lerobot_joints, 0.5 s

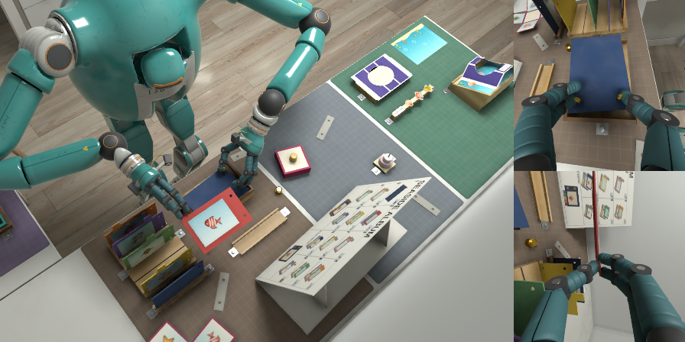R joints 34 68 -48 141 -17 -65 85, 481 -206 987, 96 16 -22, 22 1 98, 0, tips 0 -7 144, 12 6 146, -12 6 146. L joints 63 52 -65 112 -104 41 -117, 429 -7 873, 14 -70 -70, -98 -1 -20, 58, tips 0 39 146, 12 -34 147, -12 -39 147. Torso joints 472. Base. Camera 916 -420 2016, -34 36 -87, 65 76 6
{"right_j1.pos": 33.8, "right_j2.pos": 68.5, "right_j3.pos": -47.5, "right_j4.pos": 141.0, "right_j5.pos": -17.0, "right_j6.pos": -64.6, "right_j7.pos": 84.9, "right_grip.pos": 0, "right_thumb_x.pos": 0.0, "right_thumb_y.pos": -6.6, "right_thumb_z.pos": 144.4, "right_index_x.pos": 11.5, "right_index_y.pos": 5.9, "right_index_z.pos": 146.0, "right_middle_x.pos": -11.5, "right_middle_y.pos": 5.9, "right_middle_z.pos": 145.8, "left_j1.pos": 63.4, "left_j2.pos": 52.3, "left_j3.pos": -64.9, "left_j4.pos": 112.4, "left_j5.pos": -103.7, "left_j6.pos": 40.8, "left_j7.pos": -117.0, "left_grip.pos": 46, "left_thumb_x.pos": 0.0, "left_thumb_y.pos": 38.9, "left_thumb_z.pos": 145.8, "left_index_x.pos": 11.5, "left_index_y.pos": -33.6, "left_index_z.pos": 146.6, "left_middle_x.pos": -11.5, "left_middle_y.pos": -39.4, "left_middle_z.pos": 146.8, "t1.pos": 472.3, "forward.pos": 0.0, "left.pos": 0.0, "turn_left.pos": 0.0}

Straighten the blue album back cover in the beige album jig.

{"right_j1.pos": 33.8, "right_j2.pos": 68.5, "right_j3.pos": -47.5, "right_j4.pos": 141.0, "right_j5.pos": -17.0, "right_j6.pos": -64.6, "right_j7.pos": 84.9, "right_grip.pos": 0, "right_thumb_x.pos": 0.0, "right_thumb_y.pos": 15.5, "right_thumb_z.pos": 131.3, "right_index_x.pos": 11.5, "right_index_y.pos": -15.9, "right_index_z.pos": 133.3, "right_middle_x.pos": -11.5, "right_middle_y.pos": -12.8, "right_middle_z.pos": 135.7, "left_j1.pos": 64.2, "left_j2.pos": 51.6, "left_j3.pos": -65.0, "left_j4.pos": 108.8, "left_j5.pos": -93.7, "left_j6.pos": 42.0, "left_j7.pos": -128.8, "left_grip.pos": 33, "left_thumb_x.pos": 0.0, "left_thumb_y.pos": 33.2, "left_thumb_z.pos": 144.5, "left_index_x.pos": 11.5, "left_index_y.pos": -30.6, "left_index_z.pos": 145.6, "left_middle_x.pos": -11.5, "left_middle_y.pos": -31.2, "left_middle_z.pos": 145.7, "t1.pos": 472.4, "forward.pos": 0.0, "left.pos": 0.0, "turn_left.pos": 0.0}
